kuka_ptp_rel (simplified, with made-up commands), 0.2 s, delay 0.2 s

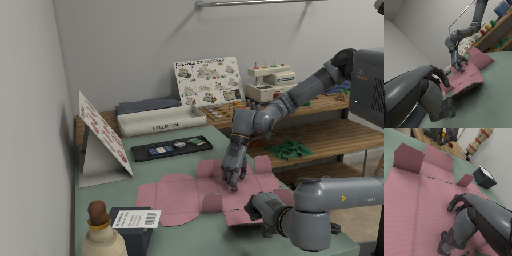R joints 49 24 -51 88 47 -69 11, 603 35 8, -6 -10 -99, 65 75 -12, 32, tips 17 13 110, 27 80 111, 6 44 75, -13 40 67. L joints 35 43 2 58 107 -91 -85, 624 325 63, 20 -52 -83, -13 82 -55, 13, tips 17 -26 108, 26 -67 109, 6 -44 75, -13 -40 67. Torso joints 548. Base. Camera 865 1033 581, -11 -94 -33, -99 14 -5

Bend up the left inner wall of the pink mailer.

R: GRIP(36.5)
L: PTP_REL {A1 -3.09, A2 -1.41, A3 -0.06, A4 3.68, A5 -0.58, A6 2.96, A7 0.55}
L: GRIP(6.7)
L: SET_thumb({thumb_x -0.1, thumb_y -5.1, thumb_z 0.0})
L: SET_index({index_x 0.1, index_y 5.1, index_z 0.6})
